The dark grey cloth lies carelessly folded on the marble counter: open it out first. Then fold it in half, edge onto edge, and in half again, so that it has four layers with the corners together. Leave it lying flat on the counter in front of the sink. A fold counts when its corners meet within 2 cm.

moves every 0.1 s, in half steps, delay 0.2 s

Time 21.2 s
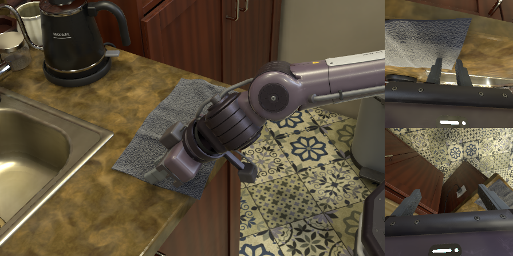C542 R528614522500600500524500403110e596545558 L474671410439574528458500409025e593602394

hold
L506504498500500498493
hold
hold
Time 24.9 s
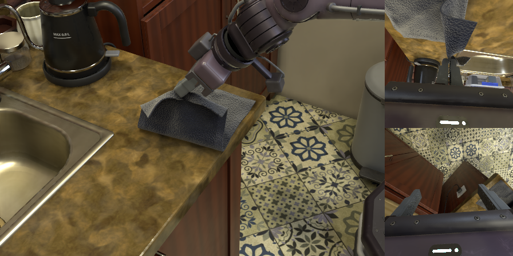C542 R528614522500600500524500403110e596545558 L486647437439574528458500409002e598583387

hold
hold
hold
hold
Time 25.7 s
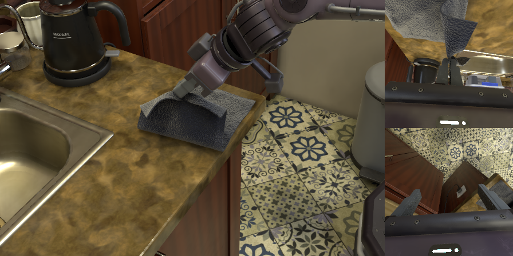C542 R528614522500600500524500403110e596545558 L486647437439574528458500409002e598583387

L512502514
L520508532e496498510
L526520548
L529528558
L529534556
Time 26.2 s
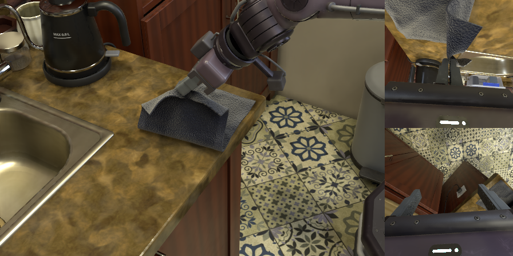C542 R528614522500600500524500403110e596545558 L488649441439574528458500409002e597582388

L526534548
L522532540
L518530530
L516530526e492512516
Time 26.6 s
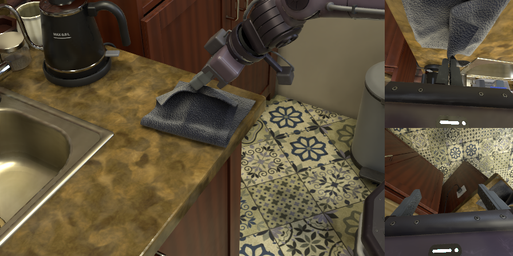C542 R528614522500600500524500403110e596545558 L494656453439574528458500409002e595586391

L514530524
L512530520
L510526514500500500513
L508514508
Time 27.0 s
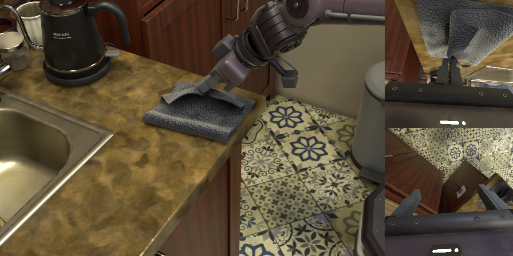C542 R528614522500600500524500403110e595545558 L496663459439574528458500409002e594589393

hold
hold
L502498498500500502517
hold
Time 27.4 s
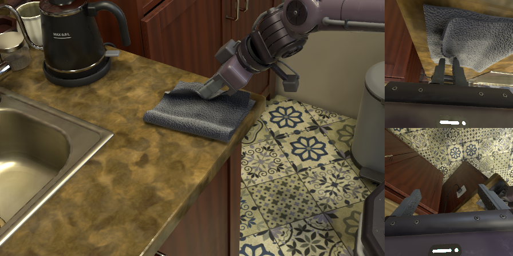C542 R528614522500600500524500403110e595545558 L497666461439574528458500409015e593590394

L502498498500500500500
hold
L504496500500500500513
hold
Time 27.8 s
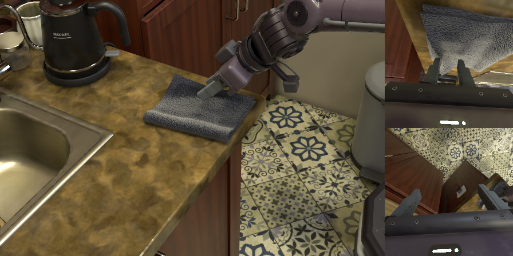C542 R528614522500600500524500403110e595545558 L497666461439574528458500409032e594590394

L502498498
hold
L504498498
L510486498
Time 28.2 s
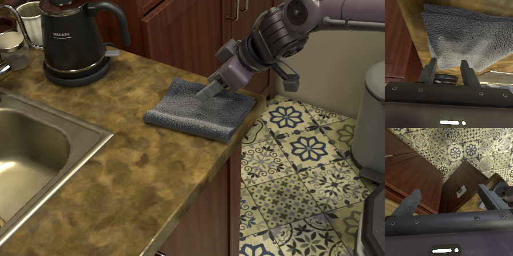C542 R528614522500600500524500403110e595545558 L497666461439574528458500409045e593590394

L516472494500502500510
L516460486498506496500
L512454478496512490514
L504464474490522484500
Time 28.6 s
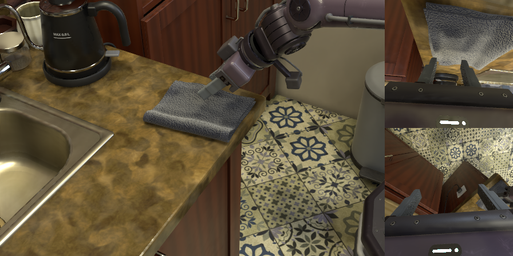C542 R528614522500600500524500403110e595545558 L499662460440575528457500410045e595587391

L498478476486532480500e492476538
L498496480486534478500e485482556
L498506484486530480500
L502504492490518490500
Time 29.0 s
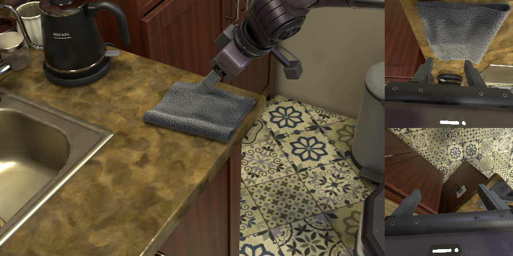C542 R528614522500600500524500403110e595545558 L499656455456584532441499419059e594581397

R504498498 L504500498
L504498496500500500500
hold
hold
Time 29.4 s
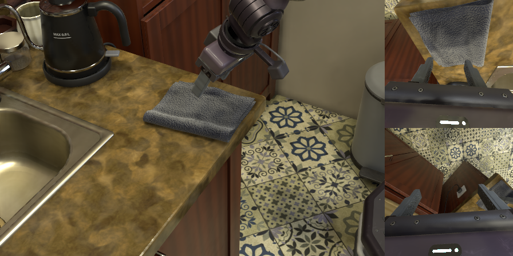C542 R528614522500600500524500403110e596545558 L499657454465588532432499427059e593581401

L500512500
L498526500
L498538498
L498544498
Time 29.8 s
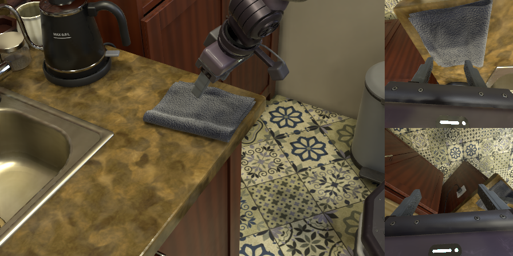C542 R528614522500600500524500403110e596545558 L499659454465588532432500426059e593583402

L500540498
L502532500
L502524498
L506520498
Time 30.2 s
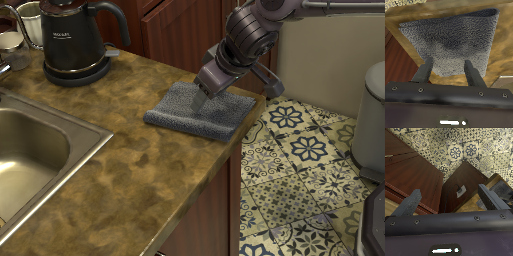C542 R528614522500600500524500403110e596545558 L498668454465588532432500427059e591588403

L514510490500502500500
L526504482500504500500
L534504474500506500500
L536504470500506498500
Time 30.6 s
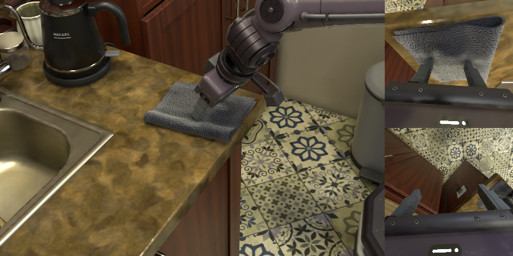C542 R528614522500600500524500403110e596545558 L499671453465588532431500427059e592589400

L532504474500506498500
L528502480
L520486486e506484490
L512468492498504500500
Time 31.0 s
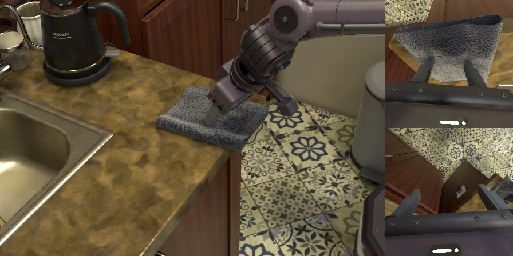C542 R528614522500600500524500403110e595545557 L505671448466588534428500430059e595587391

L514452494494514506500
L520450488488524512503
L524458482480538518500
L524472482474550522505
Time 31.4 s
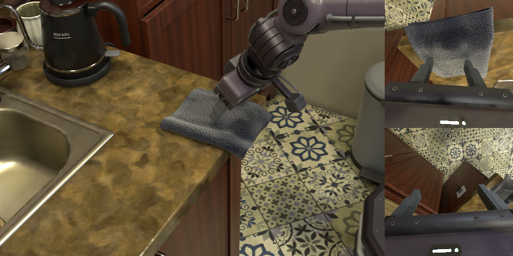C542 R528614522500600500524500403110e595545558 L508664446466588533424495435059e598579388

L522482484472554524500
L522488486472554526500
L524490484474552526500
L524492484474554524504e516486484
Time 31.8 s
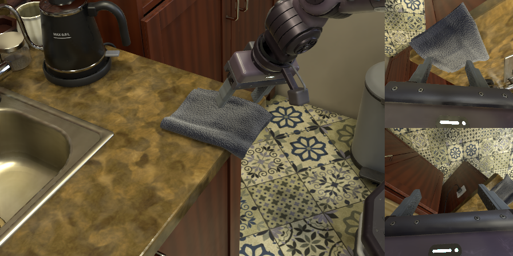C542 R528614522500600500524500403110e595545558 L513659443463588529409472470064e602571386

L522494484472554524500e514498478
L522494484472552526500e516498476
L520496486476550524500e516502474
L518498488478546520500e512502480
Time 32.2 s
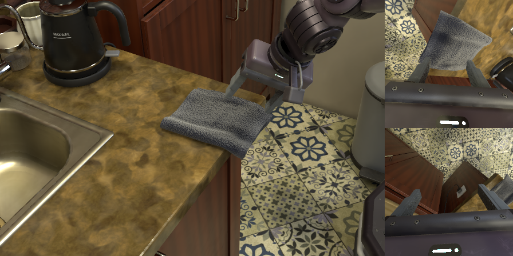C542 R528614522500600500524500403110e595545558 L517657439458587527413453515068e607568381

L512498492486528512500
hold
hold
hold
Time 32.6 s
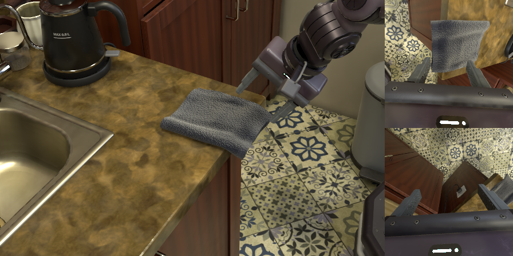C542 R528614522500600500524500403110e595545558 L520657437455585527427447544068e609568378

hold
L512504494508500512500
L520512488516500526500e533542434
L526518484522500534500e547574412
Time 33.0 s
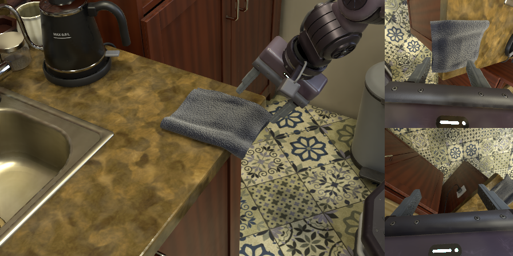C542 R528614522500600500524500403110e595545558 L520657438454584528428446543068e610569375

L524520484526500540500e553598413
L518530488526500542500e551604429
L508538496524500540500e536604454
L492540506518500532500
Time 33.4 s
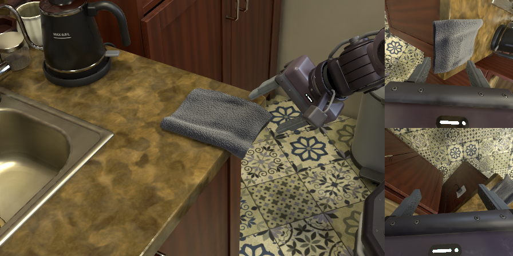C542 R528614522500600500524500403110e595545558 L525661435434563540446422532068e622587357

L478538512512500522500
L474528520508500512500
L474520518
L476510516
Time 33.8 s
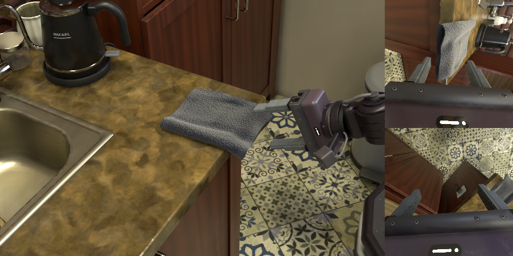C542 R528614522500600500524500403110e595545557 L522670436423543546463410522068e621601357

L480506516500500500488
L490502510
L498500502
hold
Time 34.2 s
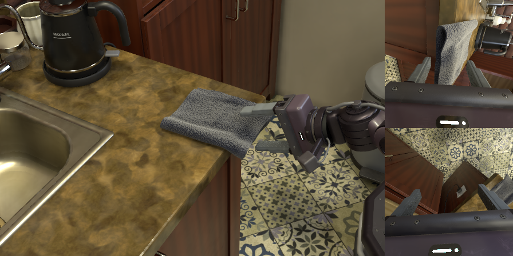C542 R528614522500600500524500403110e595545557 L517673439422542547464409521068e616603360

L502498500500500500486
hold
hold
hold
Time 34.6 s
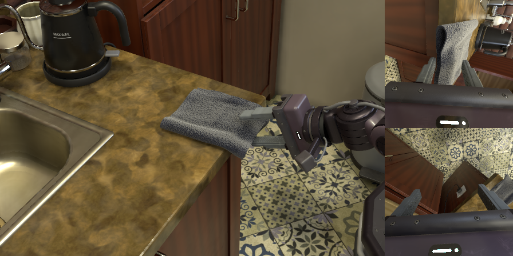C542 R528614522500600500524500403110e595545557 L517673439422542546464409521042e616603360

L502498500500500500486
hold
hold
hold
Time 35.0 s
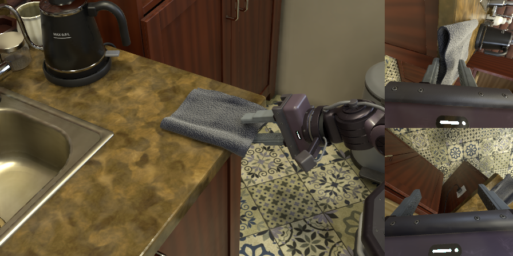C542 R528614522500600500524500403110e595545557 L517673439422542546463409522028e616603360

L502498500500500500486
hold
L502498500500500502497
L502498500500500502493
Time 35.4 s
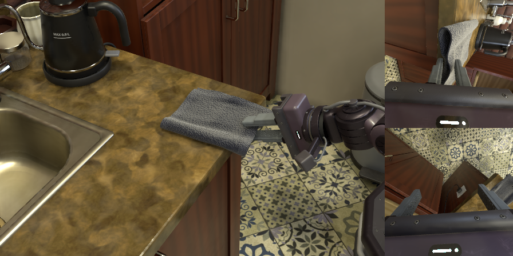C542 R528614522500600500524500403110e595545557 L517673439422542546463409522014e616603360

L502500500500500500494
hold
hold
hold
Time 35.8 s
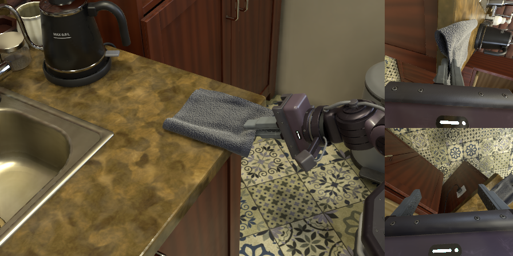C542 R528614522500600500524500403110e595545557 L517673439422542546464409521005e616603360

L502498498500500500490
hold
L502500500
hold
L502498500
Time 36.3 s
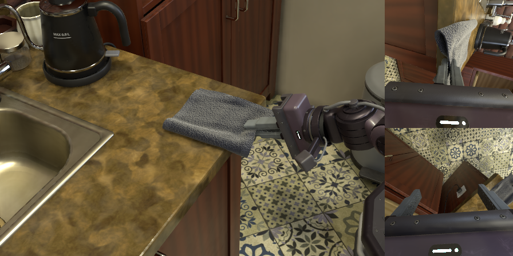C542 R528614522500600500524500403110e595545557 L517673439422542546464409521004e616603360

L502486500498500496500
L500474502494500492500
L492460504490500484500
L486454508488500478500
L480454512484500474500e468436536
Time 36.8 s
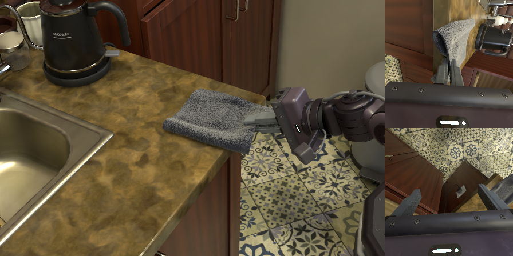C542 R528614522500600500524500403110e595545557 L516668440425549545458413525004e616599360

L472460512480500470500
L466466516480500468500
L466474516482500470500
L472482514484500476500
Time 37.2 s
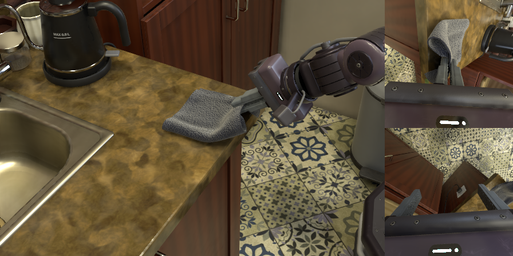C542 R528614522500600500524500403110e595545557 L509659443438569538441427535004e607586371

L482488510488500482500
L492492504
hold
hold
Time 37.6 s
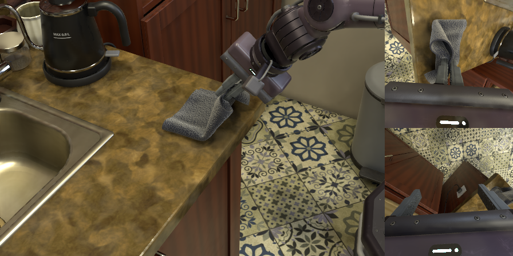C542 R528614522500600500524500403110e596545557 L504657445448579531432439541004e601581381

hold
L502500500
hold
hold
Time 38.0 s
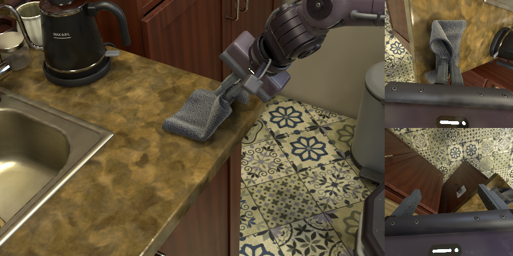C542 R528614522500600500524500403110e596545557 L504657445448579532432439541004e601581381

hold
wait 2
Le494514502
Le494534494
Le494552490
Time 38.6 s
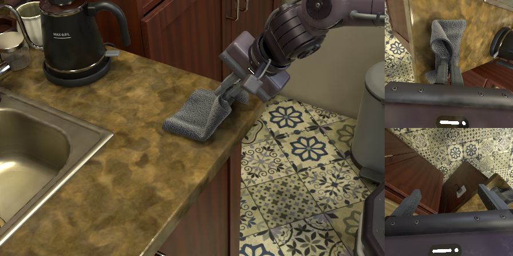C542 R528614522500600500524500403110e596545558 L504657445448579532432439541004e601582381

Le494558492
L502498498e494562496
Le494562500
Re494500494 Le496560504
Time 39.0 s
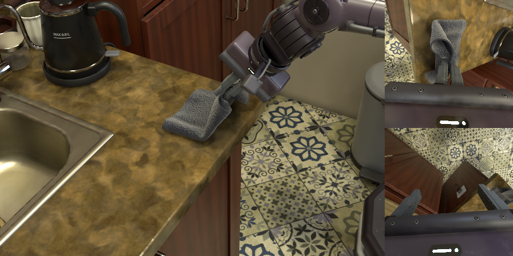C542 R528614522500600500524500403110e596545558 L504657445448579532432439541004e601594378

Le498560506
Le496562514
Le496558518
Le496554522
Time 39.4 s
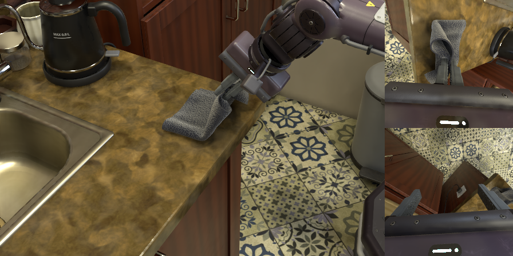C542 R528614522500600500524500403110e595545558 L504657445448579532432439541004e600607379

Le498554524
Le498552528
Le498550532
Le500550536
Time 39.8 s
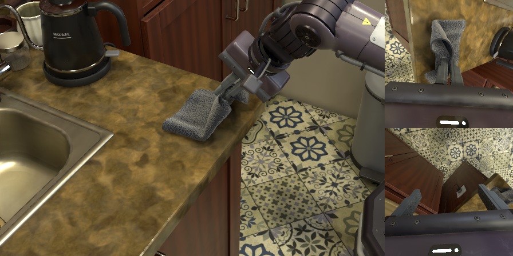C542 R528614522500600500524500403110e595545558 L504657445448579532432439541004e601619383

Le500548540
Le500544542
Le500540544
Le500536548
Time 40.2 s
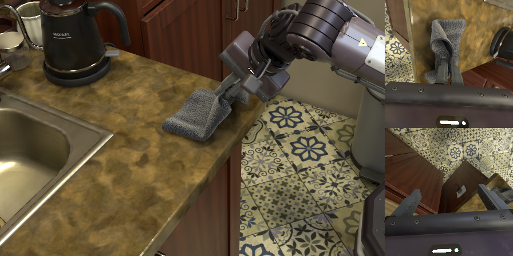C542 R528614522500600500524500403110e595545558 L504657445448579532432439541004e601630390

Le501534552
Le501530552
Le501526554
Le503524556
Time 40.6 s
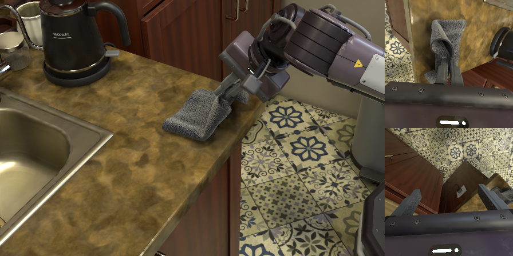C542 R528614522500600500524500403110e596545558 L504657445448579532432439541004e602639401

Le503520556
Le505518556
L496500500496498494500e494496546
L484502506488498482500
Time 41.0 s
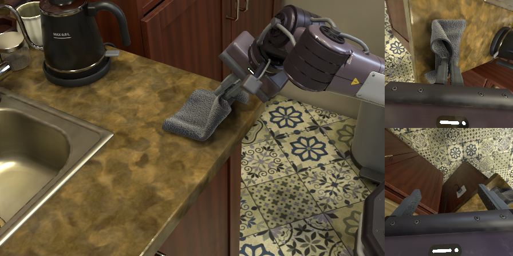C542 R528614522500600500524500403110e595545558 L504657445448579532432439541004e603644414

L474506514482500474500
L466514518480500470500
L466520516482500470500e458394516
L472522512486498478500e470404522
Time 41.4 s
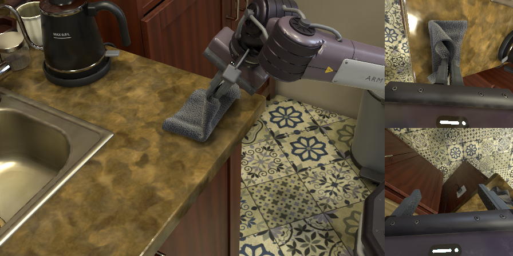C542 R528614522500600500524500403110e595545558 L498660448463590522423457547004e594628418

L480526508490498486500
L484526502494498494500
L490520500496500496516
Le500490510
